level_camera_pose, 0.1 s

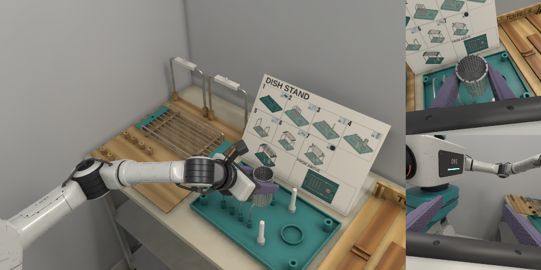R -2 743 143, -81 7 58, 59 2 81, 128. L 111 780 655, 61 66 43, 57 0 -82, 53. Base. Camera 990, -4 68 73, 100 7 0
R500686286419507558559502581128 L528695414561566543557500418053 B500500500

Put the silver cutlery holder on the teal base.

L537702409564566540553500415043
